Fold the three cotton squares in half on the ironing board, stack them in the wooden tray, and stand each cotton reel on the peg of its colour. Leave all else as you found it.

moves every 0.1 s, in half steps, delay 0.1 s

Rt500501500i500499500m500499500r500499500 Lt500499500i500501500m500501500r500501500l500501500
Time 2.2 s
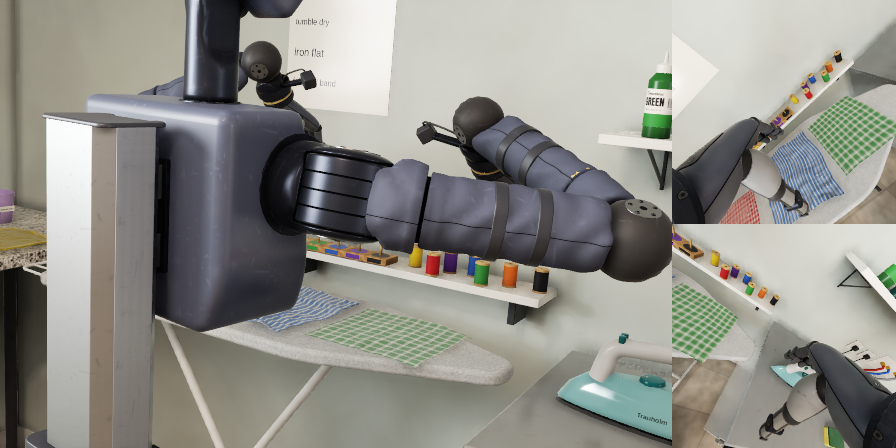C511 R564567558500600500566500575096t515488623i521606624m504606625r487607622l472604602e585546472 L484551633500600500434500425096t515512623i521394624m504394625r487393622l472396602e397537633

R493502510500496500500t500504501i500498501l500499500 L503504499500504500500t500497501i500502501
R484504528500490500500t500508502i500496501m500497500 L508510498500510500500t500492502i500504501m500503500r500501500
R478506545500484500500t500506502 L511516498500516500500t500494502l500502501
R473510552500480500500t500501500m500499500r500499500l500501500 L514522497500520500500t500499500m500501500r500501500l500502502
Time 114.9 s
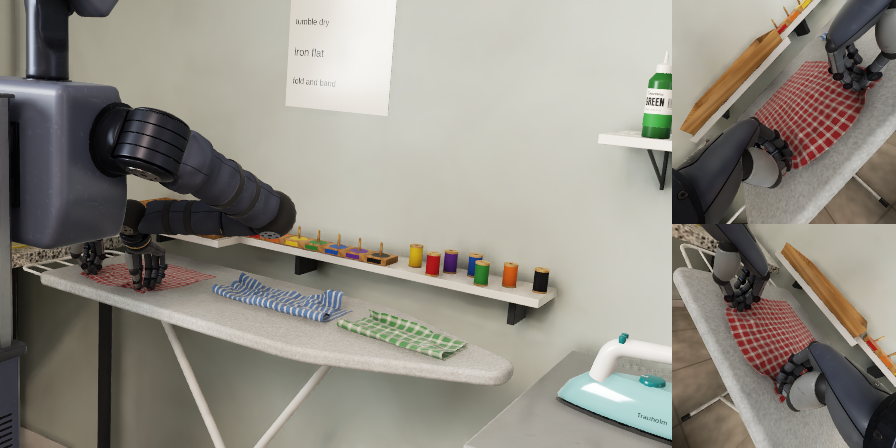C511 R395631685500599511505489599000t516548620i521557624m504556624r488556622l473557609e472574635 L360630710508599508426511433000t516454621i522442625m504446623r487445622l472443609e264553682

R497504501t504527483i499480491m500491496r500498500l500498500e498494506 L501502498t504471483i498522491m501507497l500502500
R497504501500498500500t504527483e498490506 Lt505471482i500523490m501507497
Rt505528483 Ll500501500
Ri503479491r500499500l500499500 Lt504476485i502523490m500507497r500501500l500502500
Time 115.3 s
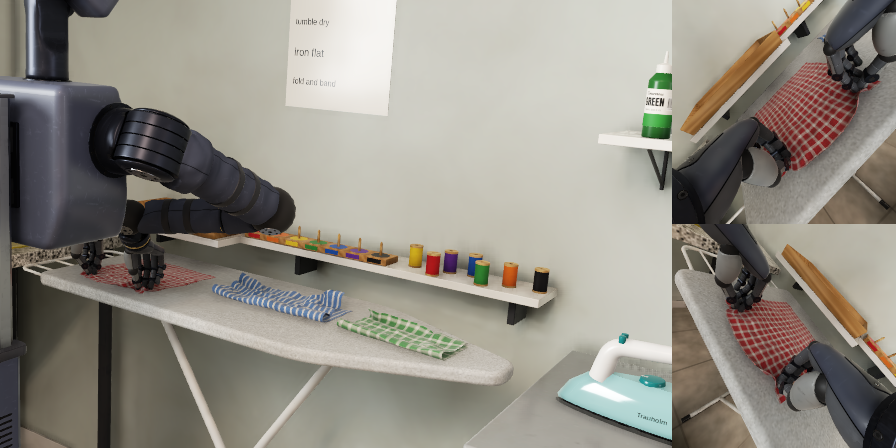C511 R394631686500599511505489599000t514548620i517557624m504555623r488554622l473555609e471573635 L360630710508599508426511434000t516449619i518443625m504447623r487447622l472445609e264553682

Lm500507497
Rm501491496r500499500l500499500 L502504501t504475484r500501500
Rt506529482i502478490 L502504501i500525489m500504498r500502500l501501500
R502502501t506528483 L502502501t504477486
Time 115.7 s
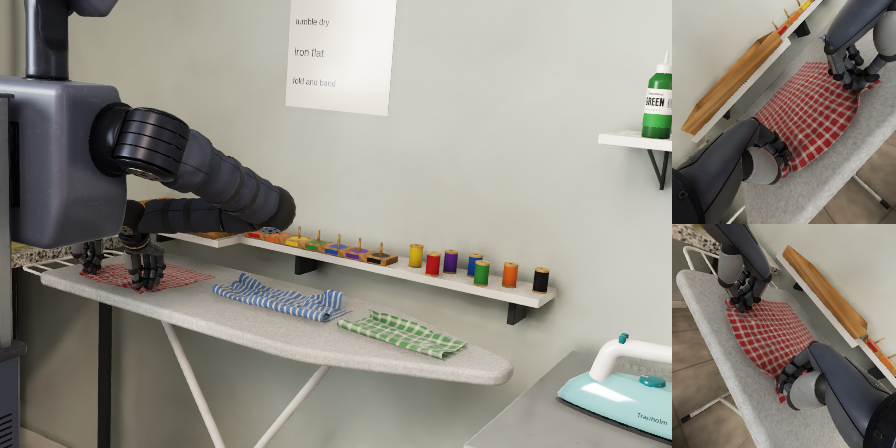C511 R394631686500599511504489599000t514548620i517557625m503555624r488553622l472554609e471573635 L360630710508599508426511433000t516447618i519442626m505451622r487448622l472447609e264553682

R502490501t504520490i501482493m501493498r500501500l500501500 L502492501t503485492i500519492m500502500r500499500l500499500
R502480501t500499500i499494498m501500500r500504500l500505500 L500480500t500504502i499507497m500495502r500494500l500494500
R502474501t499485504i499502500m501504501r500506500l500507500 L499474502501500498500t499517505i499499499m500491503r500492500l499492500
R500478500t499482505i499503500m500506501r500506500l500506500 L500476500t499518505i498499500m500491503r500493500l500494500
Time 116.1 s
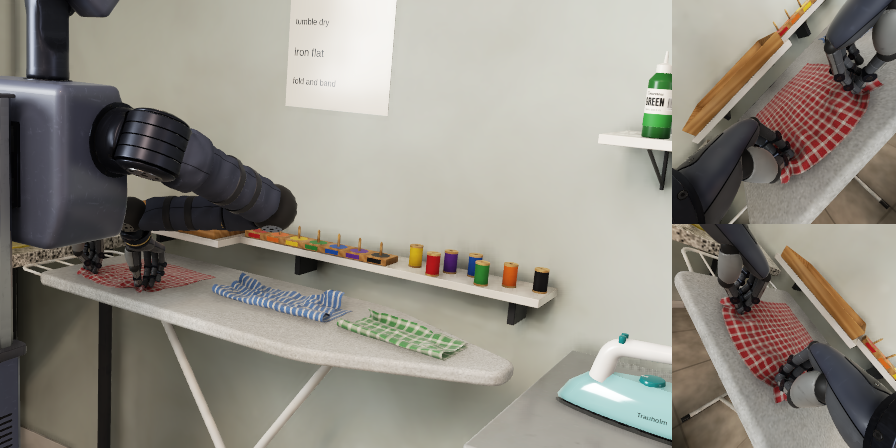C511 R395628686500599511505489599000t516551620i522557625m504554624r488554622l472556609e472572636 L360628710508599507426511433000t516447619i523443626m504450622r487448622l472445609e264552682

R500484500t500484504i500504500m500506501r500505500l500505500 L501484498t499517504i499497500m500492502r500494500l500494500
R502490501i500505501m500505501r500505500l500504500 L502492501i499496500m500495501r500496500
R503494502t500496500i500504500r500504500l500504500 L501496503t500506501i499495500m500495500r500496500l500496500
Rt500497500i500503500m500503500r500504500l500503500 L501496503499500502500i500496500r500497500l500497500
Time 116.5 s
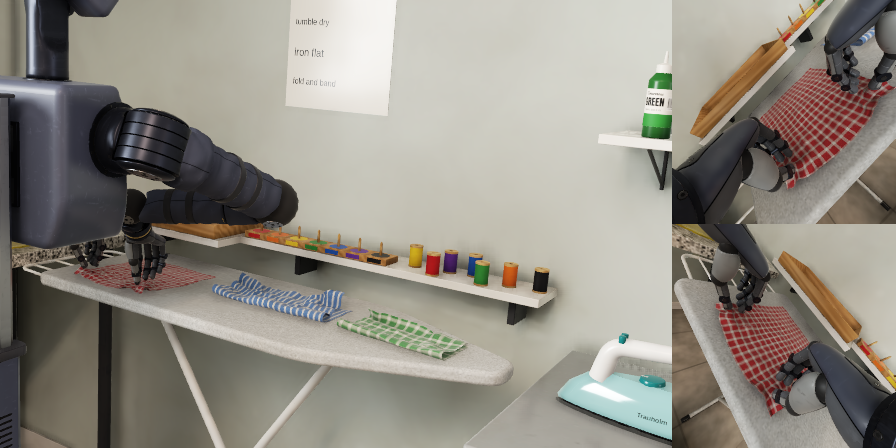C511 R395625686500599511505489599014t515532625i521561626m504562625r488562622l472564609e473570636 L360625710509599508426512433013t515467624i521439625m504439625r487439621l472437609e263550681

R503496499t500497500i500503500m500503500r500503500l500503500 L499494502t500504500i500496500m500496500r500496500l500496500
R503496499498500499500t500497500i500503500m500503500r500503500l500503500 L499494502499500502500t500504500i500497500m500497500
R503496499t500496500i500504500m500504500r500503500l500504500 Lt500504500i500496500m500496500r500496500l500496500
R502498501497500501500r500503500 L501498503499500502500t500504500m500497500r500496500l500496500
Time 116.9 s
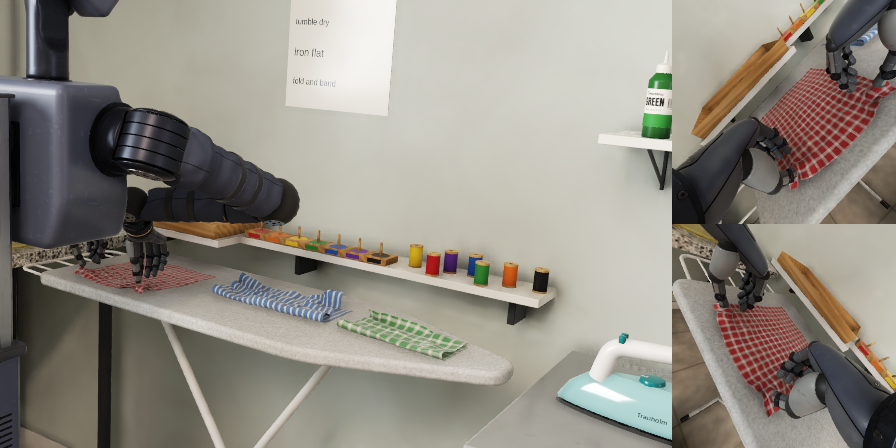C511 R396624686501599510504490599020t515529624i521565625m504565625r488565622l472567609e473569637 L360624711508599507426510433021t515471624i521435625m504435625r487435621l472433609e263550681

R502498501t500496500i500504500m500504500r500504500l500504500 L501498503498500503500t500504500i500496500m500496500r500496500l500496500
R502498501497502501500t500497500i500503500m500503500 Lt500504500i500497500m500497500r500497500l500497500
R503498499496500499500t500496500i500504500m500504500r500504500l500504500 L502498501499500502500t500504500i500496500m500496500r500497500l500497500
R502496501496500499500t500496500i500503500m500503500 L502498501496500502500t500504500i500497500m500497500r500497500l500497500
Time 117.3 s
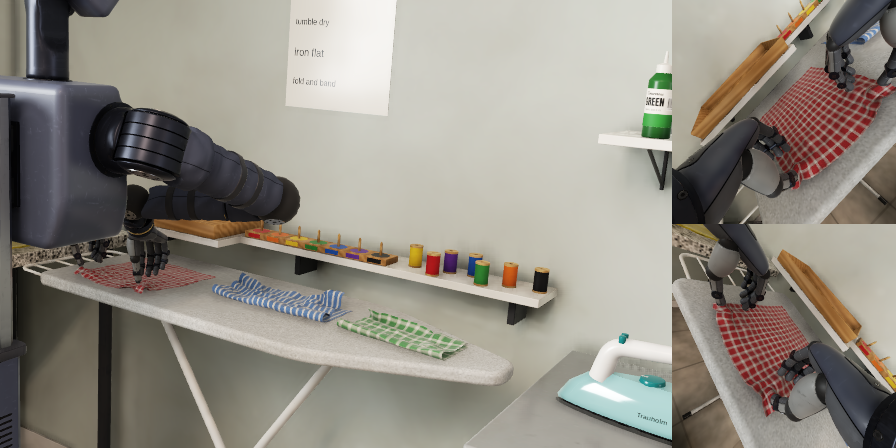C511 R396623686500600509505491600029t515525624i521569625m504569625r488570622l472572609e473568637 L360623711506600506426508433030t515476624i521431625m504431625r487430622l472428609e263550682

R503498502497500501500t500496500i500504500m500504500r500504500l500504500 L501498503496500502500t500504500i500497500m500496500r500496500l500496500
R503498502497500501500t500497500 L501498503498500503500t500503500i500497500m500497500r500496500l500496500
R502498501496500499500t500496500i500504500m500504500r500504500l500504500 L501498503498500503500t500503500i500496500m500497500r500496500l500496500
R503500499494500501500r500503500 L501498503498500503500t500503500i500496500m500497500r500497500l500497500
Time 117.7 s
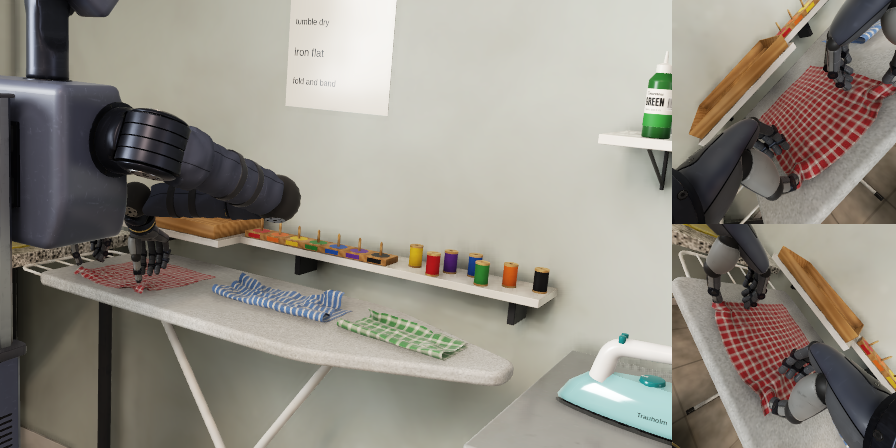C511 R397623686500600506505494600038t515520624i521574625m504574625r488574622l472576609e473567637 L360623711504600504426505433039t515480624i521427625m504426625r487425622l472424609e264550682

R503500499494500501500t501496500i500504500m500504500r500504500l500504500 L501500503496500502500t500504500i500496500m500496500r500497500l500497500
R502500501496500499500 L502500501496500502500i500498500
R502500501t500498500 L502500501498500503500
hold
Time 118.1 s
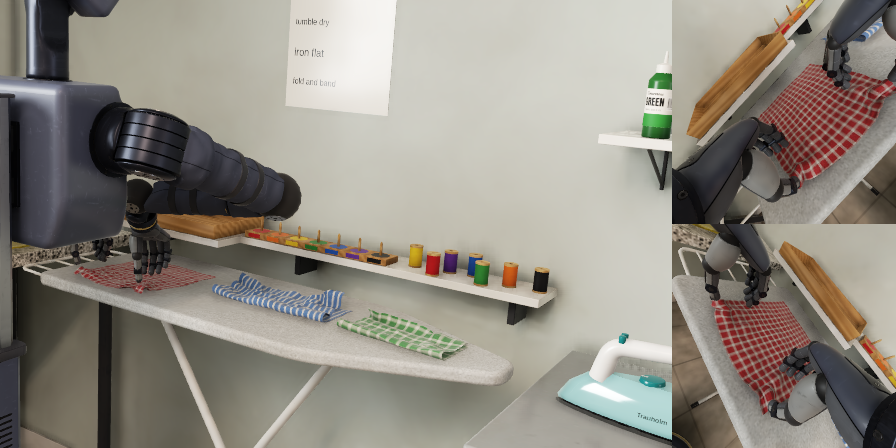C511 R397623686500600502505498600047t515516624i521578625m504578625r488578622l472581609e474567637 L360623712502600501426502433047t515484624i521422625m504422625r487422622l472420609e264551683

hold
hold
R498504499 L498504499
R498510499 L498508499
R500514500 L500514500
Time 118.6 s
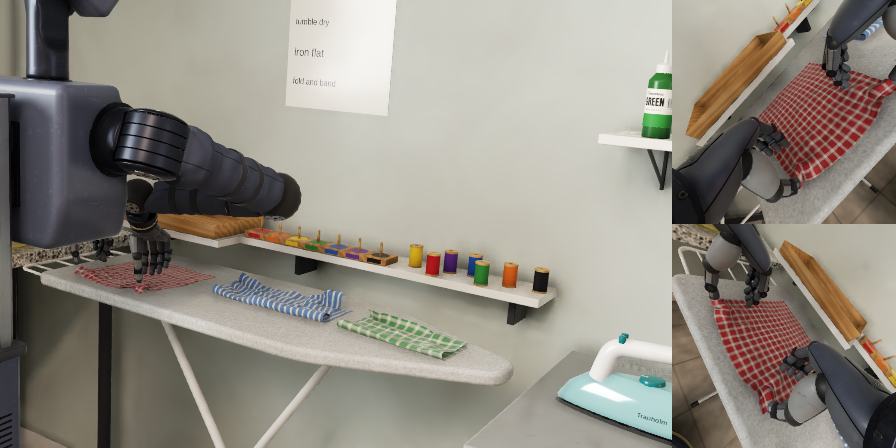C511 R397624686500600502505498600048t515516624i521578625m504579625r488579622l472581609e473567637 L360623712501600501426501433048t515485624i521422625m504421625r487421622l472419609e265551684

R501516498 L501516498
R501516498 L499518497
R498516499 L499518497501500498500
R498516499 L499516497
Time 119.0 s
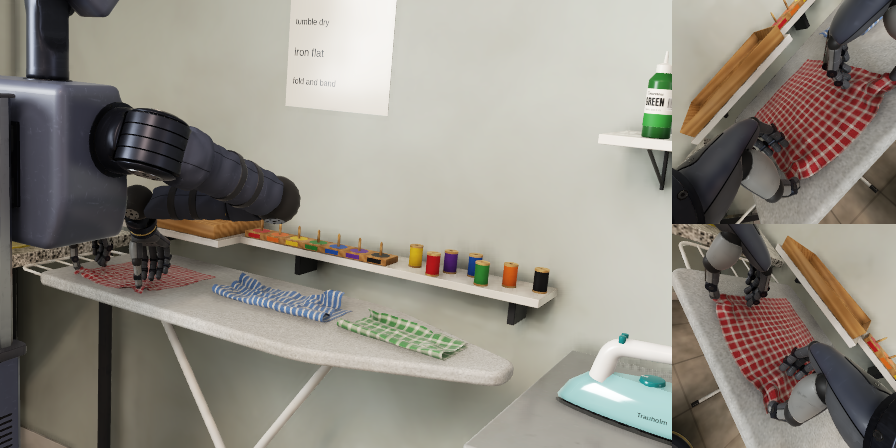C511 R397627686500600502505498600048t515516624i521578625m504579625r488579622l472581609e473569637 L360627712501600501426501433048t515485624i521422625m504421625r487421622l472419609e265553684

R499516497 L498516499
R501514498 L500514500
R500512500 L500510500
L500506500
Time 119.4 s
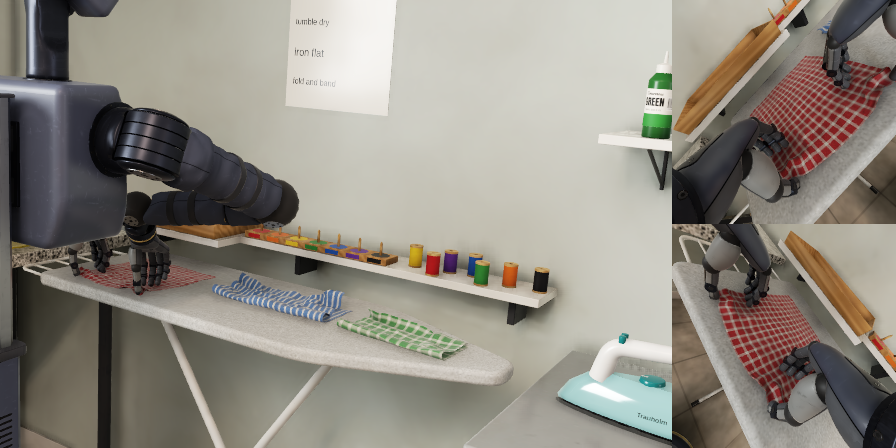C511 R397630686500600502505498600048t515515624i521578625m504579625r488579622l472581609e473570636 L360630712502600501426502433048t514485624i521422625m504421625r487421622l472419609e266554684

Lt501500500
hold
Rt501500500
Rt501501500r500497500l500497500 Lt501499500r500503500l500503500
Rt501507500i500497500m500498500r500494500l500494500 Lt501494500i500503500m500501500r500506500l500506500
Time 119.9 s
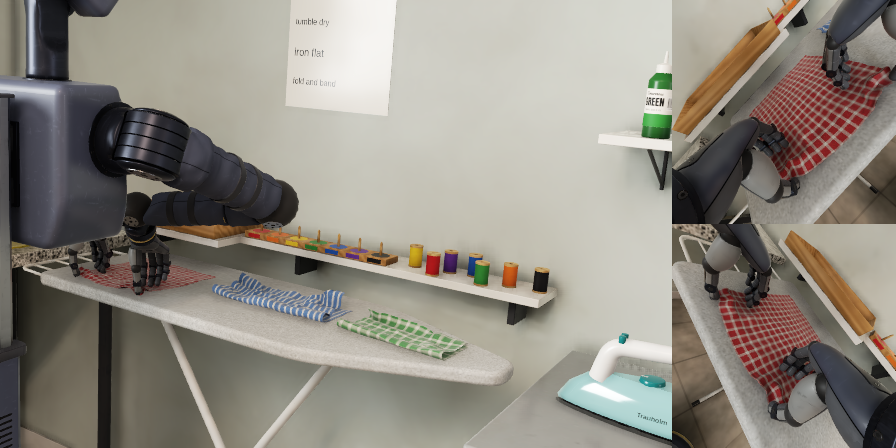C511 R397630686500600502505498600048t514515624i521578625m504579625r488579622l472581609e473570636 L360630712501600501426502433048t514485624i521422625m504421625r487421622l472419609e266554684

R500506500503500499500t501514498i500493499m500496499 L500506500t501488499i500506499m500503499r500505500
Rt502524495i499488498m500493498 Lt502479497i500510499m500506499
R501508503t503532491i499485497m500491498r500497500l500497500 L502506501501500498500t503477495i500510498m500507499r500502500l500502500
Rt502520494m500492499r500496500l500496500 Lt502483496i500509498m500507499r500504500l500504500
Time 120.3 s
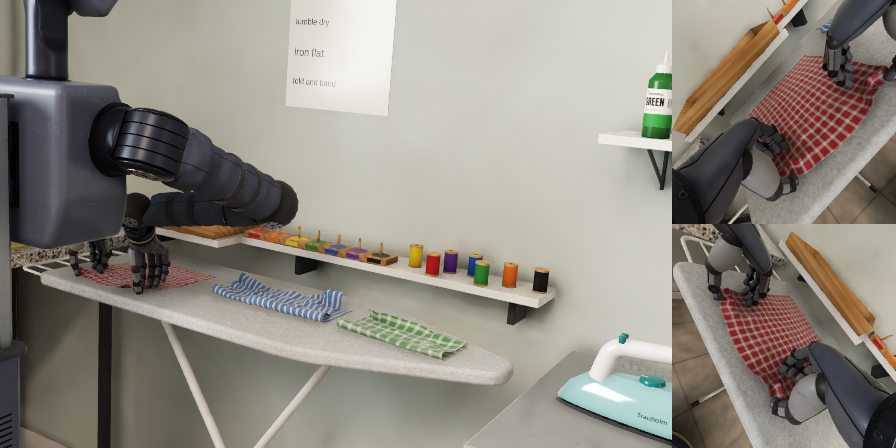C511 R397630686500600502505498600023t516532621i521569624m504573624r488573622l472575609e472571636 L360630711501600501426502433028t515471623i521430625m504426624r487427622l472425609e266554684

R499502502t501506499i500494499m500495500r500495500l500495500 Lt500499500i500504500m500504500r500506500l500506500
Rt500494504i500501501m500499501r500498500l500498500 Lt499507503i500500501r500506500
Rt499484505i501506502m500501501r500501500l501501500 L498502496t499508503m500502501l501504500
R498502499502500501500t498480505i501509502m500502501r500503500l501503500 L499502497500498500500t499507502i500498501m500501501r500501500l500501500
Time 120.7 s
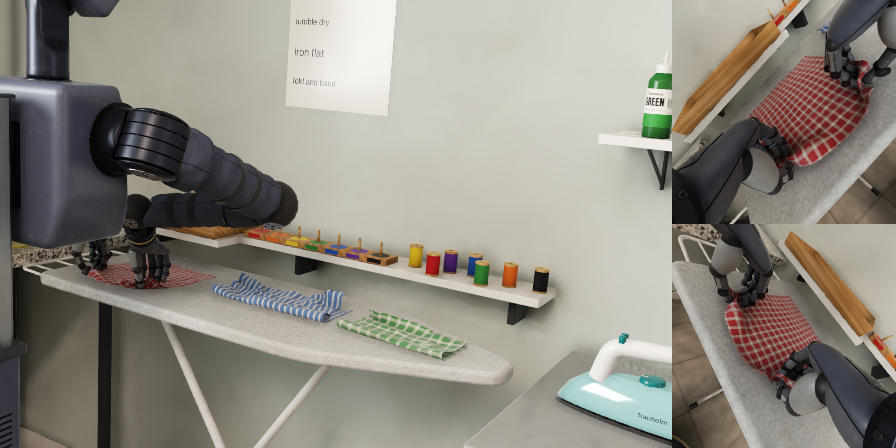C511 R397631686500600503505497600006t517544619i520562623m504568624r488569622l472571609e472571636 L360630712502600502426503433018t516465621i521435624m504430624r487433622l472431609e266554684

Rt498486504i501506502m500501502r500501500l500501500 Lt499507502i500497501r500498500l500498500
R498504499t499490503i500505502 L499504497500500500500t499508502i500497501r500496500l500496500
R498506499t499494502i500500501m500498501r500498500l500498500 Lt500505501r500499500l500499500
Rt500501500i500497499m500499499r500494500l500494500 L498504499500500500500t500506501i500500501m500502500r500499500l500499500
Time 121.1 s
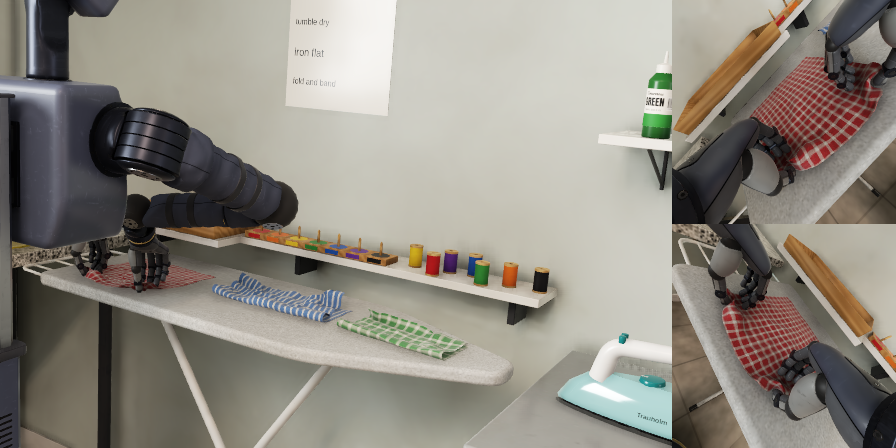C511 R396630687500600504505496600023t515531623i521570626m504569625r488570622l472572609e472571636 L360630711503600502426504433023t515469623i521432625m504431625r487432622l472430609e266554684

Rt501508498i500493498m500497499r500494500l500493500 Lt500504501i500502500m500503500r500502500l500502500
R498508499t501512497i500492498m500496499r500495500 L498506499t501497500i500503499m500501500r500505500l500505500
R499506502501500498500t502516495i499492498m500496499 L498506499500500500500t501488498i500507498m500503499
Rt502518493i499490497m500494498 Lt503480494i500511497m500504498
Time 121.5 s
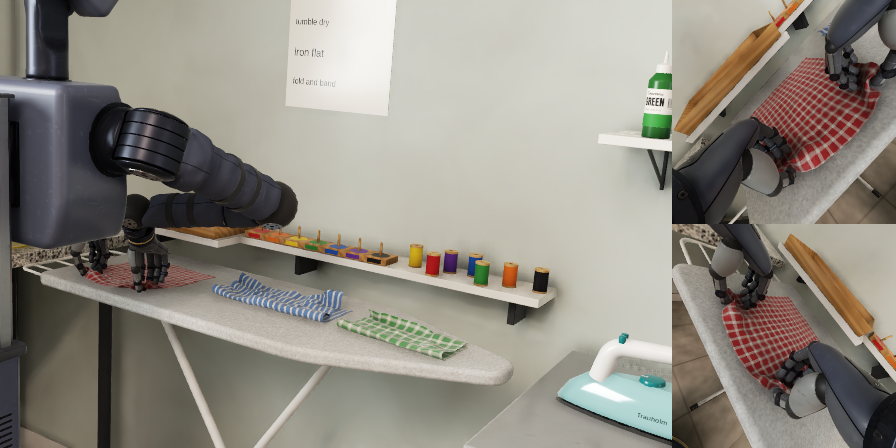C511 R396630686500600504505496600013t515537622i521563624m504566624r488564622l472566609e472571636 L360630711503600503426504433022t515470623i521434625m504433625r487434622l472432609e266554684

R498504499t502514494i499491497m500494498r500498500l500498500 L502506501501500498500t504472488i499514495m500508497r500502500l500502500
R498504499502500501500t501510496i500493498m500495499 Lt503480491i499512496m500507498r500503500l500503500
Rt502512496i500491498m500496500r500498500l500498500
Rr500498500l500498500 Lt502487494i500511497m500503500r500503500l500503500
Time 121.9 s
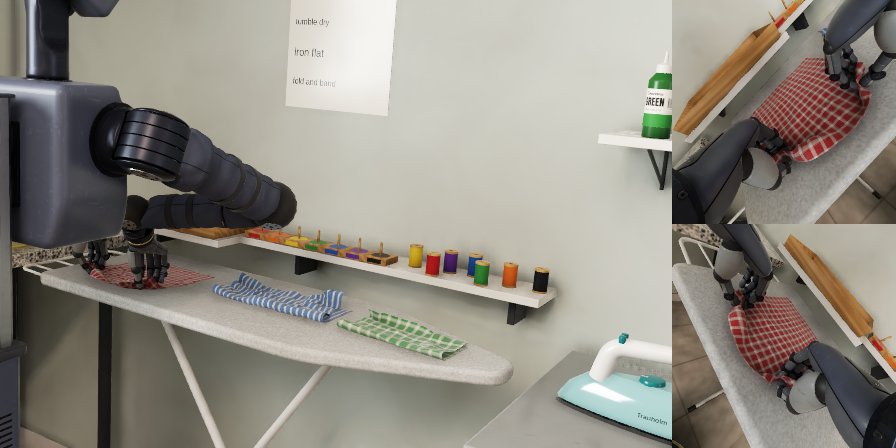C511 R396631687500600505505495600000t516546619i520560623m504561623r488562622l472564609e472571636 L360631711504600503426505433000t516454619i520441623m504439623r487438622l472436609e266554684

R497504501t501510496m500496500r500497500l500497500 Lt502489495i500511497r500503500l500503500
Rt500506498i500493498r500497500l500497500 L500502500500500500500t501493498i500509498
Rt500502500i500495499m500498500r500497500 Lt501497500i500506499m500501501r500502500l500502500
Rt500498501i500497500 Lt500501501i500504499m500500501r500502500l500502500
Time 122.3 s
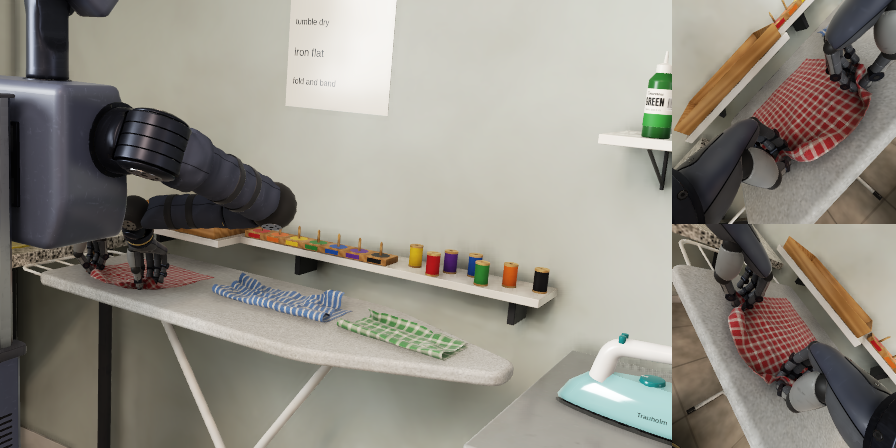C511 R396630687500600506505494600000t516546620i521560624m504560624r488559622l472560609e472571636 L360630711504600504426505433000t516453619i521441624m504441623r487441622l472439609e265554684

Rt499497501i500498500m501500500l500499500 Lt500503502i500503500r500502500l500502500
Rt499496501i500499500r500499500l500498500 Lt500504502i500502500m500499501r500502500
Rt499495502m500500501 Lt500504502i500501500l501501500
Rt500495502i500501501m500501501 Lt500503501r500501500l501501500
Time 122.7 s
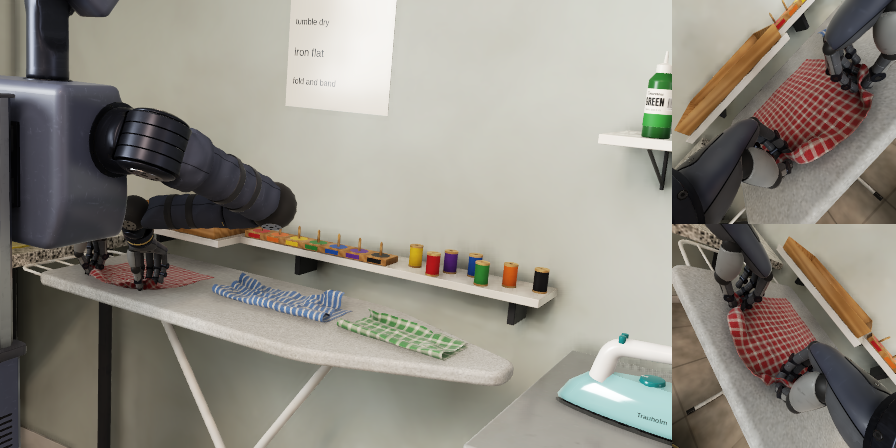C511 R396630687500600506505494600002t516542622i520559624m504560624r488557622l472558609e472571636 L361630711504600504426506433001t515458622i521442625m504441624r487444622l472442609e265554684

Lt500503501r500501500l500502500
Lt500504501
Rt500496501r500499500 Li500499501
hold
Rr499500500l500501500 Lt500504502r500499500l500499500
Rt500495502i501501501m500499501r500504500l501504500 Lt500505502r500497500l500497500
R500504500t500498501i501500500m500501500r500499500l501499500 Lm500500501r500496500l500495500
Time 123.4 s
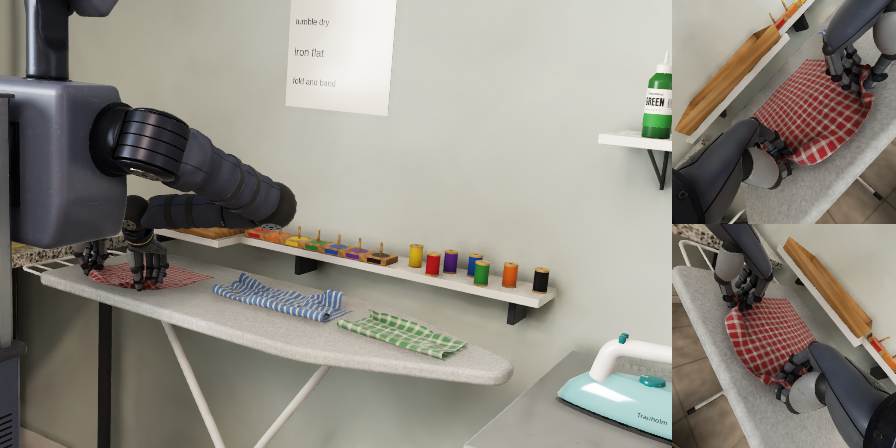C511 R396630687500600506505494600004t515540623i520558625m504560625r487556622l472558609e472571636 L361630711504600504426506433003t515460623i521443625m504441625r487445622l472444609e265554684

Rt500503499i500497499m500499499 Lt500506501
Rt500505499i500496499l500496500 L497504501t500507501i500498500m500501500r500498500
Rm500498500 Lt500505501i500500501m500502500r500501500l500501500
Rt501510496i500494498m500497499 Lt500499500i500501500m500501500r500506500l500506500
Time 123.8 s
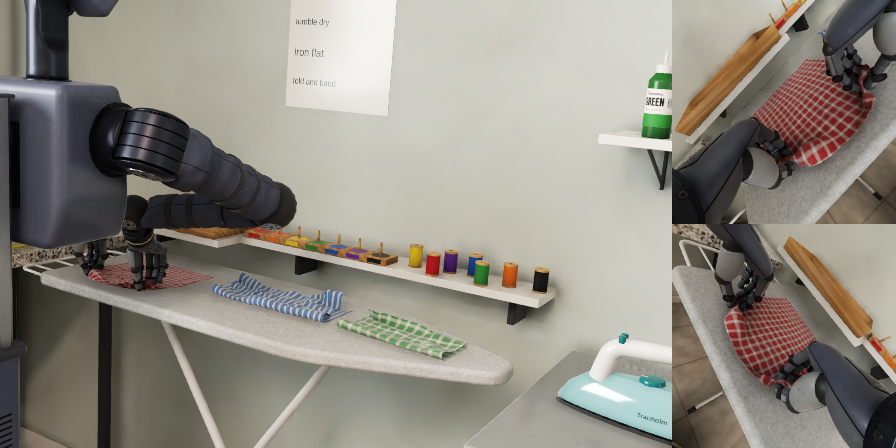C511 R396630687500600506505494600001t515542623i521556625m504559624r487555622l473556609e472571636 L361630711504600503426505433006t515462623i521442625m504441625r487441622l472439609e265554683

Rt502513495i499492497m500496499r500499500 Lt500493498i500504498m500502499
Rt501511496i499493498 Lt501487496i500507497m500503498
Lt501488496
Rt502517492i500490496m500495498r500499500l500499500 L500502500t502483493i499509497m501504499
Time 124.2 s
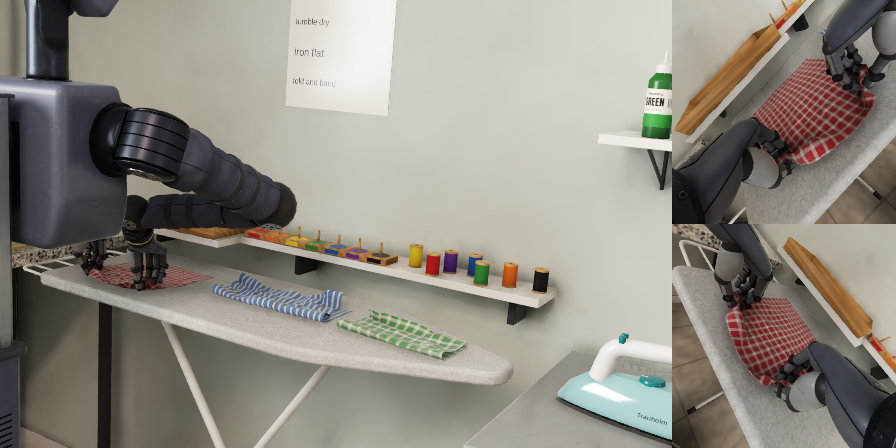C511 R395630687500600506505494600000t515542623i521556625m504557624r487554622l473556609e472571636 L360630711504600503426505433000t516458622i521444624m504443624r487447622l472445609e265554683

Rt502519491i500489495 Lt503478490i499512495m501505498
R501502498t504531483i499482492m500492497 L500500500t505468481i499519491m501509496
Rt505534480i498479491m500490496 Lt505468480i499521491m500509496l500501500
R500502500t505534479i499479490 Lt506468480i500522490r500501500
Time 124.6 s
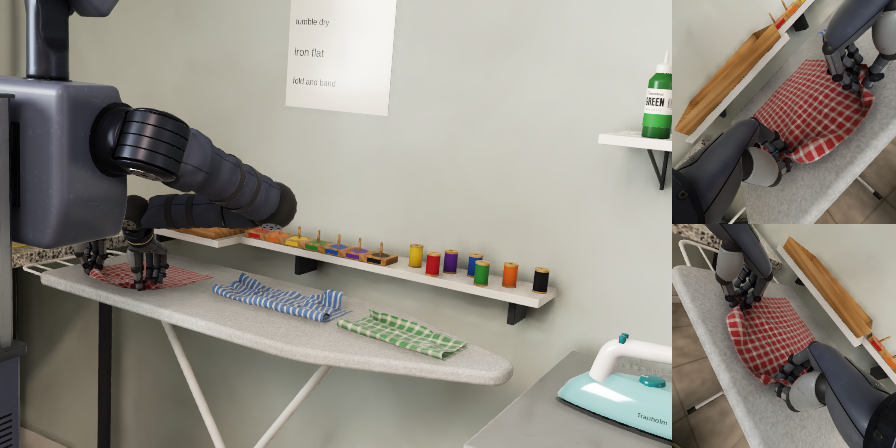C511 R396630687500600506505494600000t516543622i521557625m504557624r487553622l472555609e472571636 L360630711504600503426505433000t515455622i520443625m505444624r487447622l472445609e265554683

Rt505535479i498478490r500499500l500499500 Lt506468480
Ri497477490m501490496r500498500 Lm501509496r500501500l500501500
Rl500499500 Lt506468480i500523490r500501500
Rt505536478i498476489l500499500
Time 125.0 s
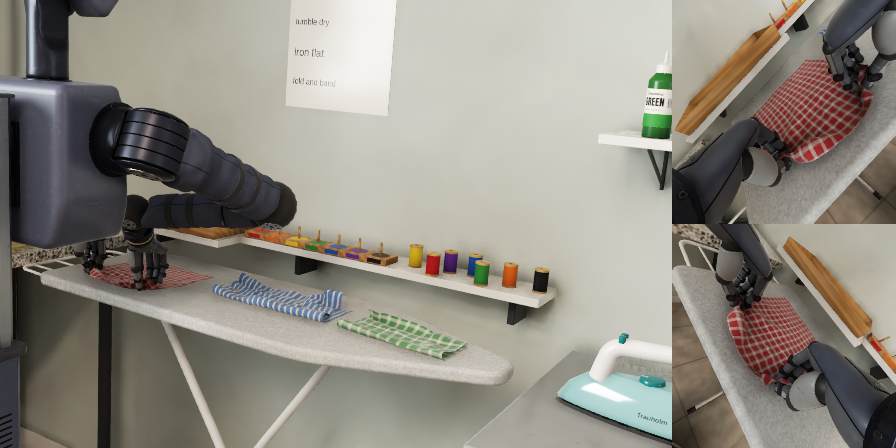C511 R396630687500600506505494600000t516543623i522557625m503555624r487552622l472554609e472571636 L360630711504600503426505433000t514454622i520443625m504445624r487448622l472446609e265554683

Rm502490495r500499500l500498500
R498498499t505537478 L500496500t506467480i500523489m500510496r500501500
R500490500m501490495 L500488500l501501500
R500480500 L498480499m501510495
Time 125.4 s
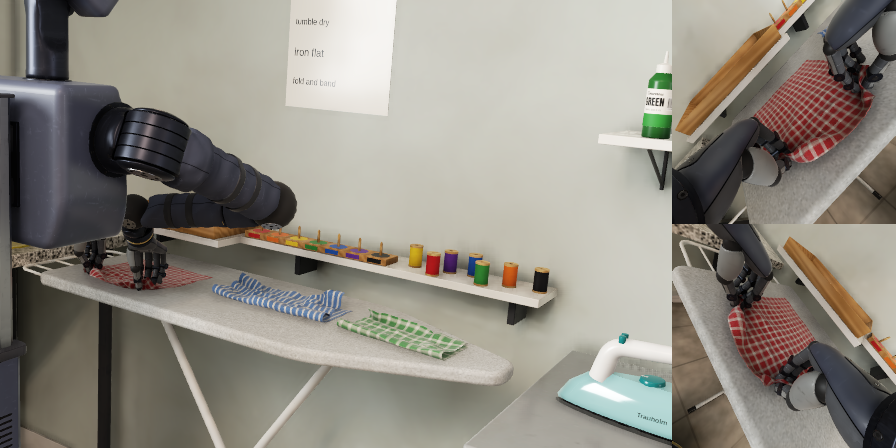C511 R396629687500600505505495600000t516543623i521557626m505555624r487551622l472552609e472571637 L360629711504600503426505433000t514454622i520443625m503446624r487449622l472447610e265554683

R501474498 L499476497i499524489
R502472497 L499472497
R501472498 L499470497
R500468500 L501468498
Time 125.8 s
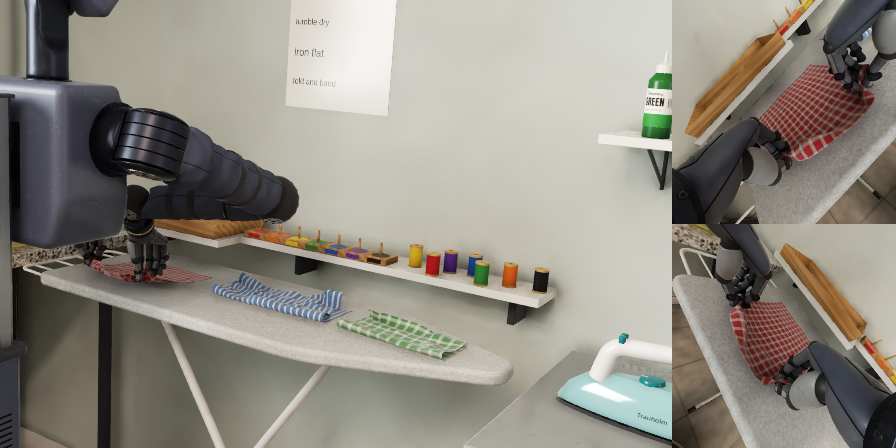C511 R396624686500600505505495600000t516543623i521557626m504555624r487551622l472552609e473568637 L360624710504600503426505433000t515454622i522444626m504446624r487449622l473447609e264551683

R501464498 L500466500
R501464498 L498464499
R501462498e502486504 L500462500
R501462498 L500462500
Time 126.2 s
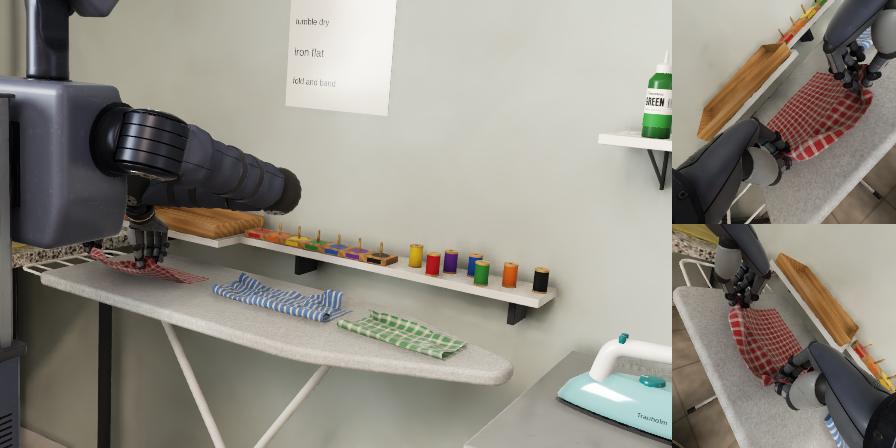C511 R396616686500600505505495600000t516543623i521557626m504555624r487551622l472552609e473564638 L360616710504600503426505433000t516454622i523444626m505446624r487449622l473447609e263548682

R503466499 L500466500
R503472499 L501470503
R503476502498500499500 L501476503
R508482510496500499500 L505482510498500503500
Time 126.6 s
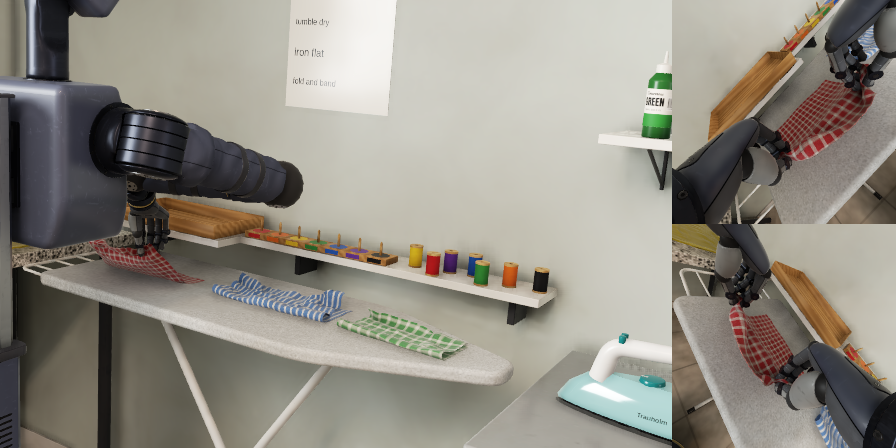C511 R396609686500600505505495600000t516543623i521557626m504555624r487551622l472552609e474561639 L360609711504600503426505433000t516454622i523444626m505446624r487449622l473447609e262545681

R512486518494500501500 L512486518497500505500
R515490521494500501500 L515490521497500505500
R514492519494500501500 L513494520495500504500
R508496510 L507496512
